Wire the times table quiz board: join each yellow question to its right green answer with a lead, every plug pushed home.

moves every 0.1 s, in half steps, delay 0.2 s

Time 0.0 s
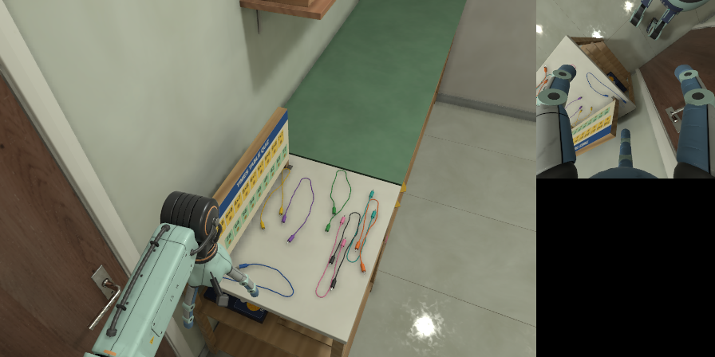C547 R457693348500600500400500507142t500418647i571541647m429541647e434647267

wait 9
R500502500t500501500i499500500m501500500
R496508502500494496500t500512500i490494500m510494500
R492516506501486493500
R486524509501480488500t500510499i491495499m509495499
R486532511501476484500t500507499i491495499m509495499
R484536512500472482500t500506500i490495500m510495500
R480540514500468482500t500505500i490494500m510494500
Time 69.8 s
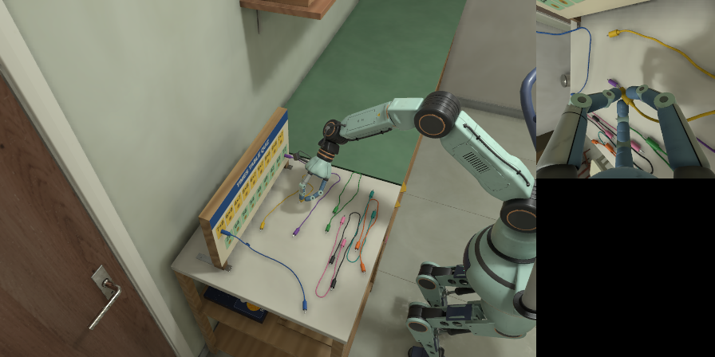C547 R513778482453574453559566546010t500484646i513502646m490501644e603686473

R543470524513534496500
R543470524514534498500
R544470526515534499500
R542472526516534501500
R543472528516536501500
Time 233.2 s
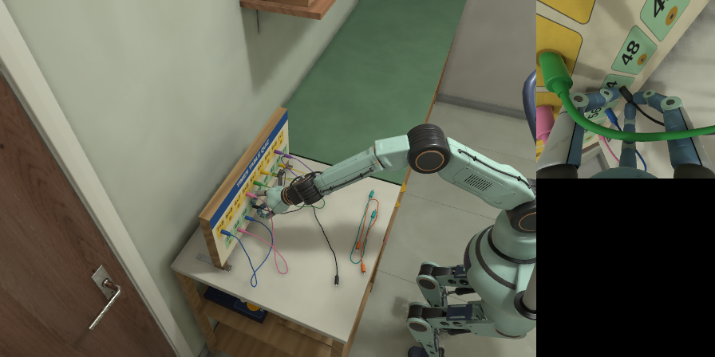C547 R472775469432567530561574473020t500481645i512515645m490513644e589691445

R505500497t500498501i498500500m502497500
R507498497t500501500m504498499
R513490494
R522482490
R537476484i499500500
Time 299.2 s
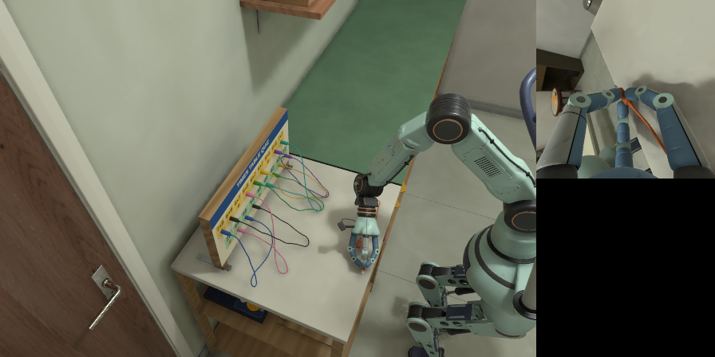C547 R555791421488565425510576564010t500485645i511501645m488502645e604675456

R485426514517530507500
R484428517518530509500
R482428518516532510500
R481428516514532511500
R481428516512532512500
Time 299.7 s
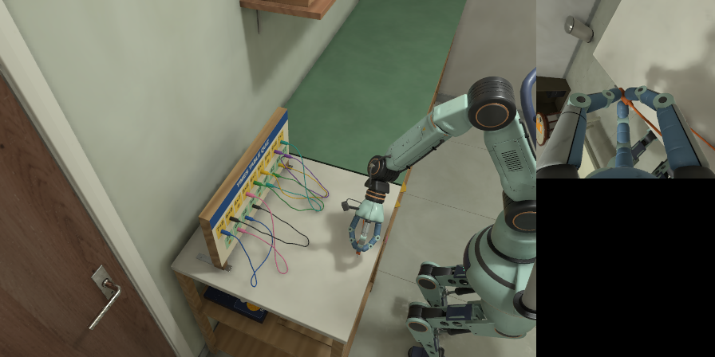C547 R551772425467573440522568571010t500485645i511501645m488502645e624658449

R481426516511534513500
R481428516507534514500
R478430519505534515500
R476436520502534514500
R469450528501536511500
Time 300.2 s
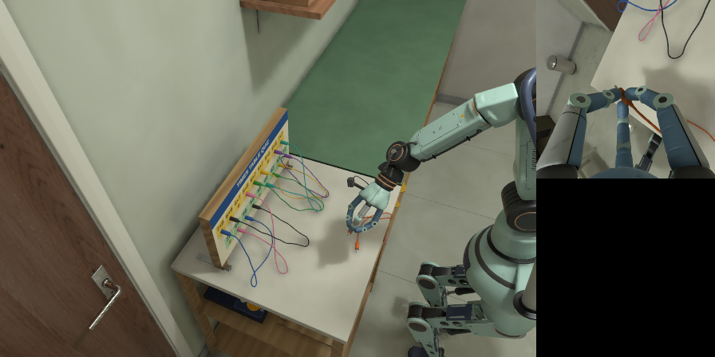C547 R545752430443573462536564568010t500485645i511501645m488502645e645649442

R461466534499538507500
R453482541498538505500
R448494543497536504500
R445498547495538504500
R445498547495538504500
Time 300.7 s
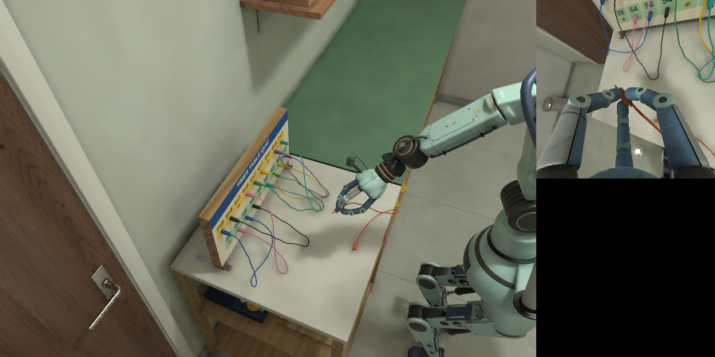C547 R536740439428567484551567553010t500485645i511501645m488502645e651648441

R446498549495538504500
R447500546497536504500
R448506543495536504500
R451516541495536504500
R455530540497538504500
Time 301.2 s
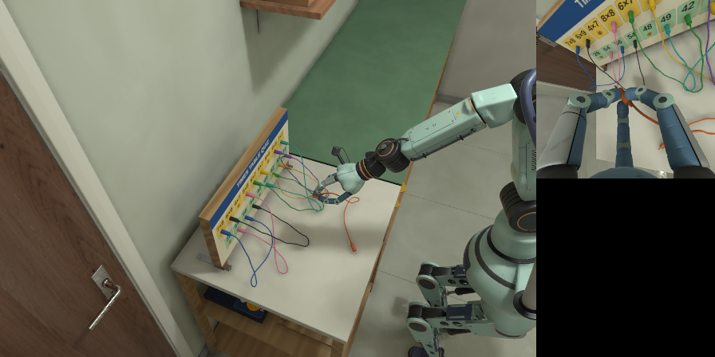C547 R521740452424565507564571530010t500485645i511501645m488502645e640651442

R455544535496538502500
R458552532496536500500
R458558533496538502500
R457562534497536504500
R450562535499532503500
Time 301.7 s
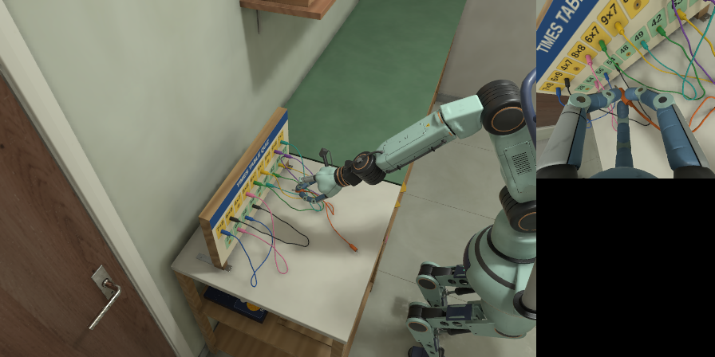C547 R509750463430564530568573504010t500485645i511501645m488502645e623658442

R440564536501520502500
R431566536500510500500
R434558534
R442546528
R459534520501498502500
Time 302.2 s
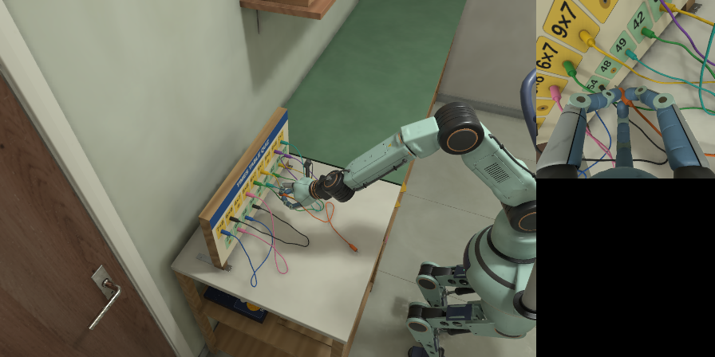C547 R494767474438564545566574486010t500485645i511501645m488502645e602674443

R471524514
R486510507
hold
hold
hold
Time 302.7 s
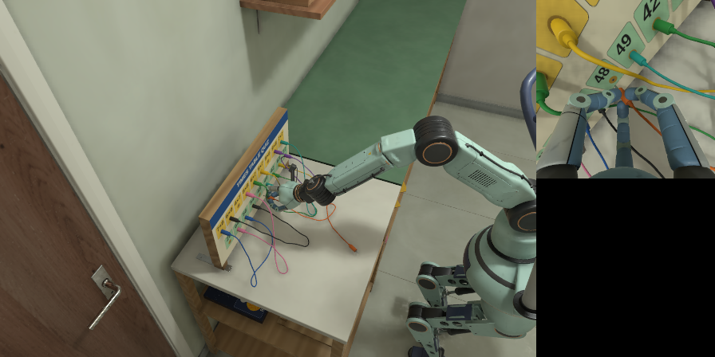C547 R484775478438564545566574486010t500485645i511501645m488502645e593685445

hold
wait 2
R495504504498502496500
R491506509497504495500
R490506507497502495500
R489504505
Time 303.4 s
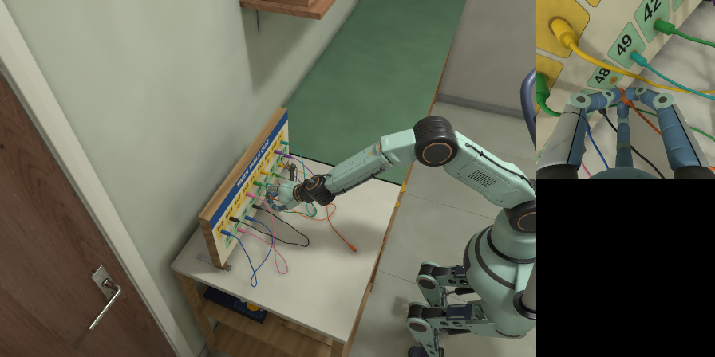C547 R483775479438565545566573485010t500485645i511501645m488502645e593685445

R489500505
R492500506
R492500506
R489500505
R488500503
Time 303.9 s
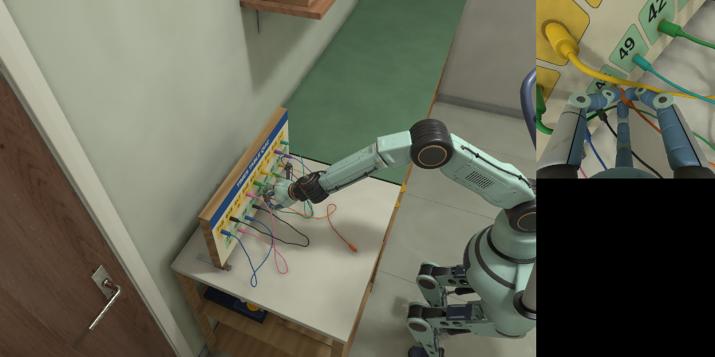C547 R481776480440567545568572484010t500485645i511501645m488502645e591688446

R487500506
R491498504
hold
hold
hold
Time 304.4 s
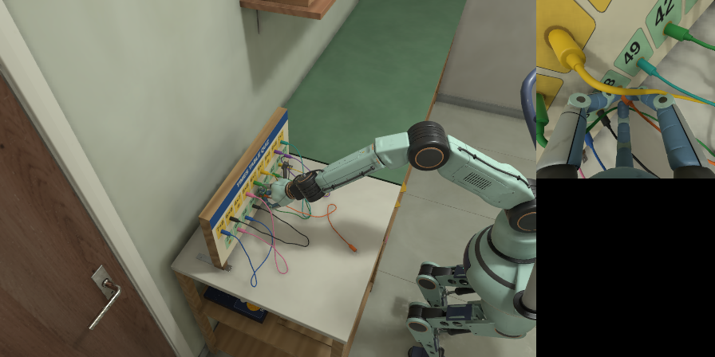C547 R478776482440567545568571484010t500485645i511502645m488503645e590690446

Rt500496501i507504499m493504499
hold
Ri508504499m492504499
Ri508505501m493504501
Ri502504502m499503502
Ri499503503m502502503
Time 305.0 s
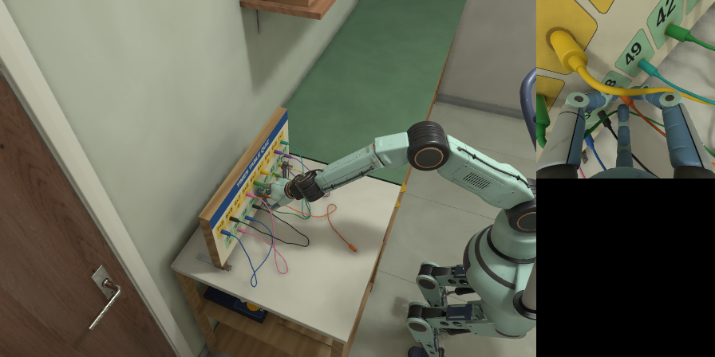C547 R478776482440567545568572484021t500481646i517505643m482506643e590690447

Ri497501502m504501502
hold
Ri498500500
hold
hold
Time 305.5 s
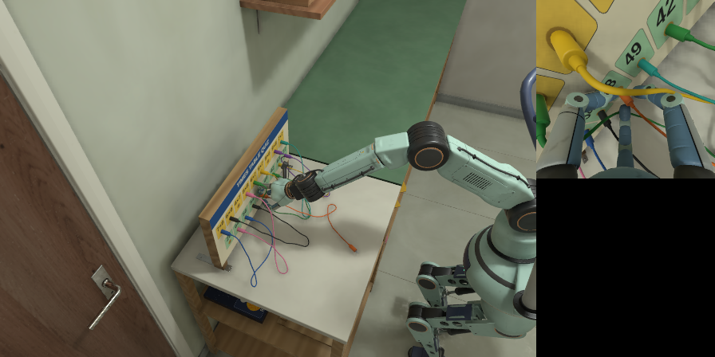C547 R478776482440567545568572484023t500481646i518509646m483509646e590690446

R509502496502500504500
R517502489503500505500
R514500489502498504500
hold
hold
hold
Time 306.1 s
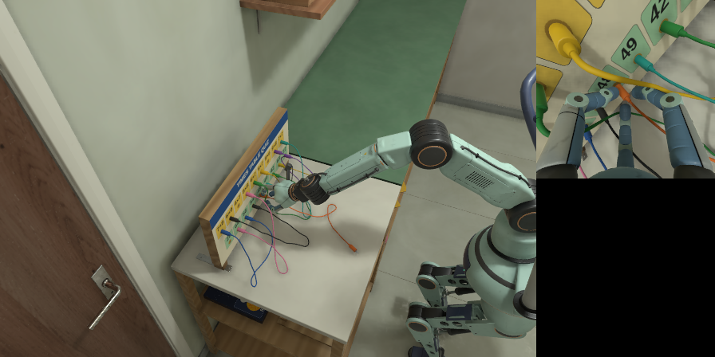C547 R480776480438564545566574485022t500481646i517509646m483509646e591688446

Ri488493496m512494496
hold
Ri488494496m512493496
Ri488494494m511493495
Ri487494493m512494494
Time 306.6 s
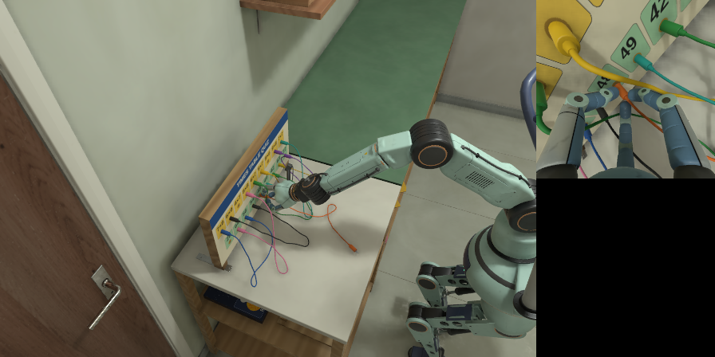C547 R481776480438565545566574485011t500481646i510505644m491505644e591688446

Ri487496494m512495494
hold
Rm512497494
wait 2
R489498505
R482498509
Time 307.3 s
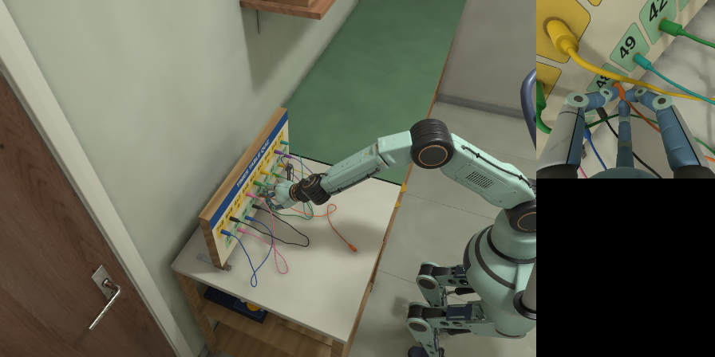C547 R481776480438565545566573485009t500481646i508502645m492503644e591688446

R477498511
R472500516i488494493m512494493
R469500515i487492493
R469498515i487492493m512492493
R471500514i489491494
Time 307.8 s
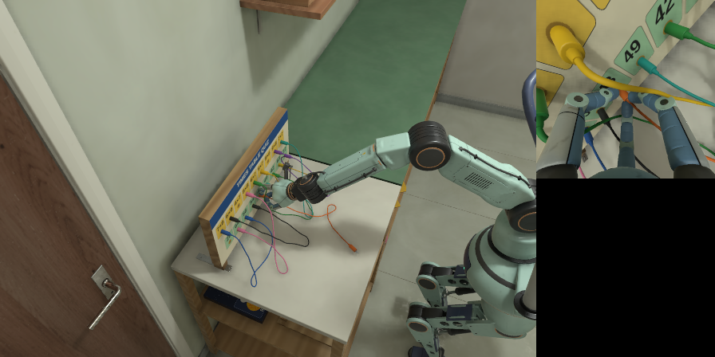C547 R478776481439565545567573485013t500481646i508509645m492508645e590690446

Rm510490495
hold
R476506514
R477506513t500497501i506497501m493499501
R490506507i513499502m487501502
R504506500t500496501i514498502m486501502
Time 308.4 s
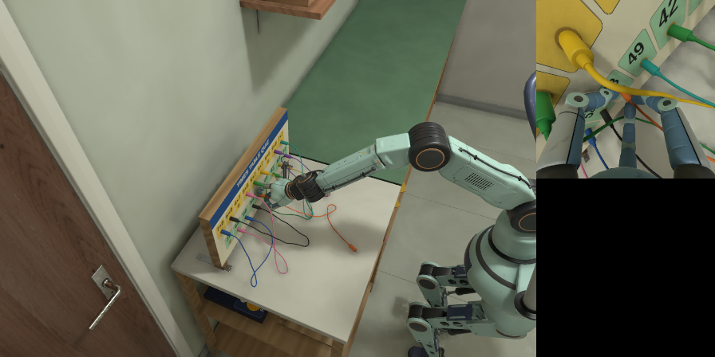C547 R478775481439565545567573485018t500481646i509513645m492513645e589691446

R508506498i515498502m486500502
Rt500496500i504499500m490498501
R504498498t500497500i498500500m494497501
R505498496t500502500i497501500m498499500
R514492491t500508498i492497497m510497497
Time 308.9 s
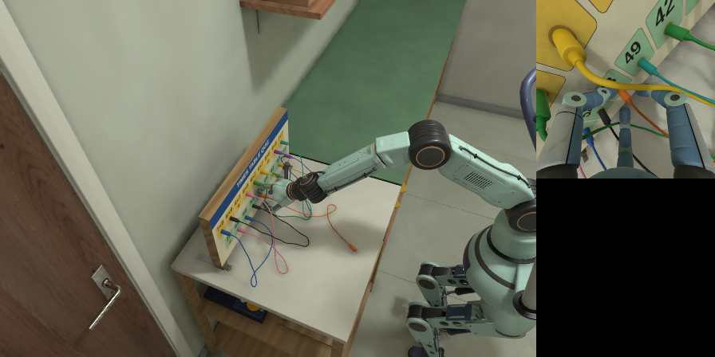C547 R479776481438565545566574485035t500477647i523511647m475512647e590689446

R522484485t500514495i486493493m518494493
R534476479t500514494i484491492m520492492
R545470474t500507497i492495496m510496496
R553468472t500500501i500500501m501500501
R559470471t500487505i512507506m488507506
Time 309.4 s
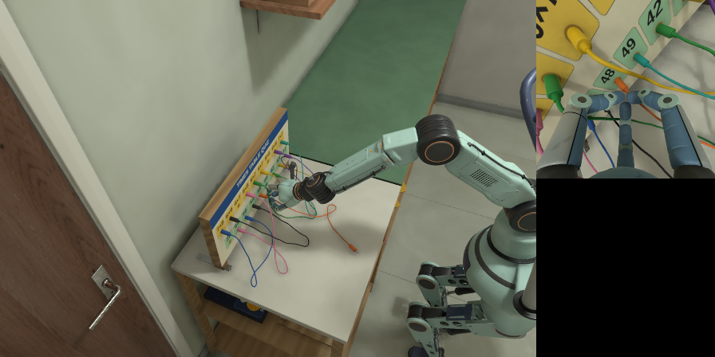C547 R485772477438564545566574485002t500491642i507504640m492505641e594684445

R565472473i512507506
R563474474
R557476475
R546480480
R533486486
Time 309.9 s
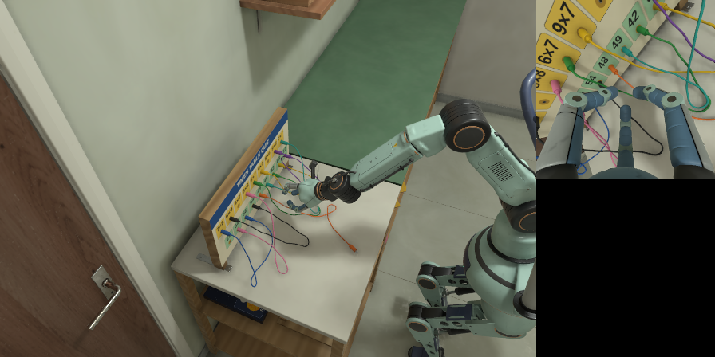C547 R501764470438564545566574486027t500479646i518510646m481511646e606670442

R524490490
hold
R504500498
hold
R500500500
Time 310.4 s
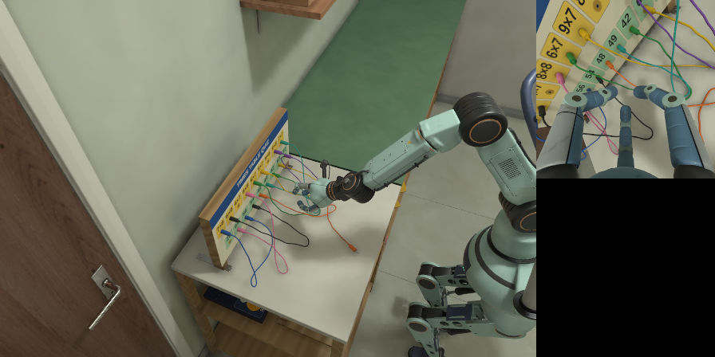C547 R508761467438564545566574486028t500478646i519511646m481511646e613664441

hold
R502502499499494498500
R505504497500486496500
R511504495499478494500
R514504493498472492500
R516508492499466489500
